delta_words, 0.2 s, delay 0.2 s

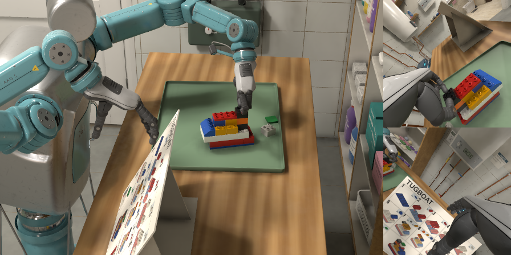R -148 716 1084, 0 100 0, 100 0 -9, 96, tips 15 -12 123, 21 106 124, 4 106 125. L 128 933 1528, 0 100 0, -13 0 99, 8, tips 18 -31 107, 18 -62 108, 6 -45 63. Base. Camera 1036, -1 54 84, 100 1 0

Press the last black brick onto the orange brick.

R right 0 L right 0 open 5t500503500i500497500m500500500 B500500500
